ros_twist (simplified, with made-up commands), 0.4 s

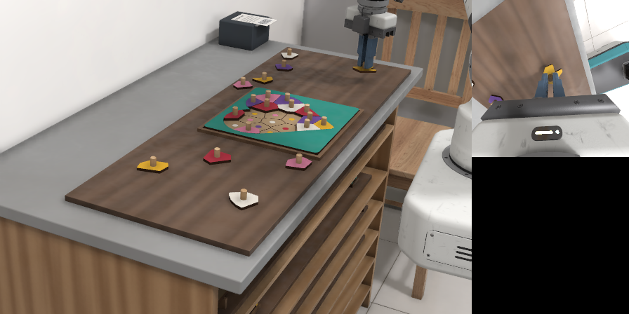R 395 -517 59, 0 -1 -100, -92 40 0, 9. Camera 41 1165 617, 33 -84 -44, -92 -39 4

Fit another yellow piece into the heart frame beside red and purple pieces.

twist: {linear: {x: 0.070, y: 0.153, z: 0.018}, angular: {x: 0.00, y: 0.00, z: 1.14}}
gripper: {position: 0.007}
